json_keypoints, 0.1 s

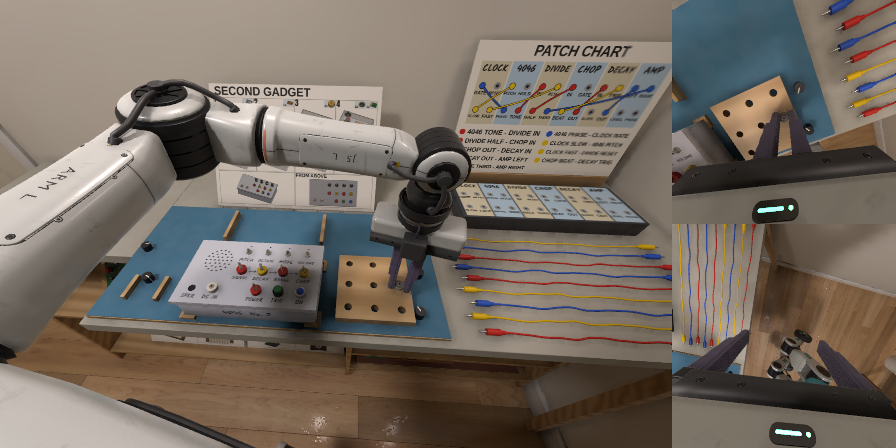R 300 -386 254, 0 0 -100, -94 -33 0, 128. L 440 -10 41, 0 0 -100, -2 -100 0, 17. Base. Camera 148 24 458, 68 21 -70, 30 -95 0
{"right": {"points": [300.3, -386.2, 374.0, 370.2, -361.8, 254.0, 230.3, -410.2, 254.1]}, "left": {"points": [439.8, -9.9, 160.6, 439.2, -28.7, 40.7, 440.0, 8.1, 40.5]}, "base": [0.0, 0.0, 0.000]}

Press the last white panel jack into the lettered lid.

{"left": {"points": [439.6, -9.9, 160.8, 439.4, -20.4, 40.8, 439.9, 0.0, 40.7]}, "base": [-0.1, 0.0, 0.000]}
